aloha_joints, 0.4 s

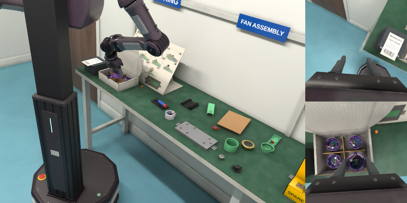R joints 13 36 -67 104 -20 -78 -62, 349 -119 90, 32 -19 -93, -51 -86 0, 53. L joints -8 59 -21 114 -46 -42 -95, 408 281 169, 38 -5 -92, -13 -99 0, 61. Torso joints 890. Base. Camera -1015 -651 829, 83 18 -53, 27 -96 9
[-0.139, 1.035, -0.374, 1.996, -0.796, -0.734, -1.651, 0.55, 0.229, 0.633, -1.163, 1.816, -0.349, -1.354, -1.078, 0.48, 0.890, 0.000, 0.000, 0.000]

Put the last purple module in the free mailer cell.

[-0.140, 1.035, -0.374, 1.996, -0.795, -0.734, -1.651, 0.55, 0.339, 0.603, -1.367, 1.643, -0.230, -1.222, -1.056, 0.39, 0.890, 0.000, 0.000, 0.000]
